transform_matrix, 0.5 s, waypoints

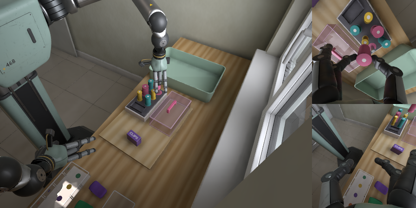R 424 -158 253, -38 68 -63, 87 49 1, 52, tips 0 -35 145, 23 103 129, 0 34 146, -23 101 131. L 534 360 200, 1 -2 -100, -64 77 -3, 32, tips 0 26 145, 23 -81 144, 0 -24 146, -23 -87 141. Base. Camera 859 -334 923, -27 58 -77, 88 47 4
right matrix: -0.315 0.870 -0.379 0.424 0.544 0.493 0.679 -0.158 0.778 0.008 -0.628 0.253; gripper: 0.052; thumb: 0.000 -0.035 0.145; index: 0.023 0.103 0.129; middle: 0.000 0.034 0.146; ring: -0.023 0.101 0.131
left matrix: -0.772 -0.635 0.010 0.534 -0.636 0.772 -0.024 0.360 0.008 -0.025 -1.000 0.200; gripper: 0.032; thumb: 0.000 0.026 0.145; index: 0.023 -0.081 0.144; middle: 0.000 -0.024 0.146; ring: -0.023 -0.087 0.141
base: 0.000 0.000 0.000

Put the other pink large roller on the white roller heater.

right matrix: -0.315 0.870 -0.379 0.424 0.543 0.493 0.679 -0.158 0.778 0.008 -0.628 0.253; gripper: 0.053; thumb: 0.000 -0.036 0.145; middle: 0.000 0.035 0.146; ring: -0.023 0.103 0.129
left matrix: -0.772 -0.635 0.009 0.524 -0.635 0.772 -0.018 0.403 0.005 -0.019 -1.000 0.180; gripper: 0.017; thumb: 0.000 0.016 0.142; middle: 0.000 -0.007 0.141; ring: -0.023 -0.088 0.141
